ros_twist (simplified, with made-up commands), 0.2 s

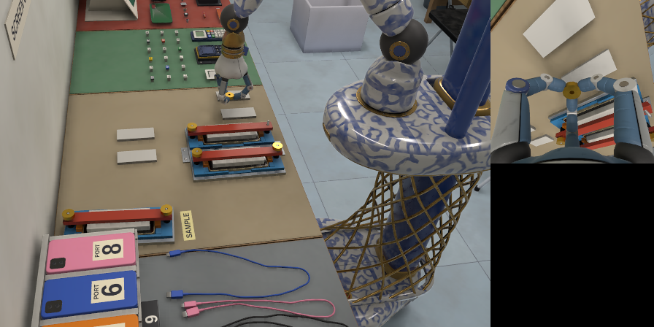R 445 -190 48, 1 -1 -100, -44 90 -1, 20, tips 0 -19 131, 16 9 132, -15 8 132. Base. Camera 687 1029 892, -18 -73 -66, -98 19 7

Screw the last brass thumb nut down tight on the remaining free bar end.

twist: {linear: {x: -0.127, y: 0.186, z: 0.047}, angular: {x: 0.01, y: 0.00, z: 1.24}}
gripper: {position: 0.006}
thumb: {thumb_x: 0.000, thumb_y: 0.000, thumb_z: 0.000}
index: {index_x: 0.000, index_y: 0.000, index_z: 0.000}
middle: {middle_x: 0.000, middle_y: 0.000, middle_z: 0.000}
cmd_vel: {linear: {x: 0.000, y: 0.000}, angular: {z: 0.00}}
